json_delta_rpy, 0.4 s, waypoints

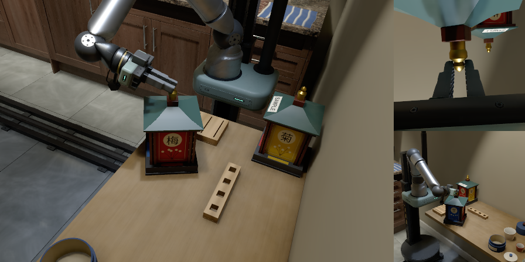R 526 13 260, -20 93 -32, -98 -21 -2, 14. Camera 1120 321 686, -71 -27 -65, -41 91 8

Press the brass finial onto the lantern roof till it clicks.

{"arm": {"position": {"x": -0.1, "y": 0.1, "z": 4.7}, "rotation": {"roll": -1.2, "pitch": -0.1, "yaw": -0.1}, "grip": 0.00}}
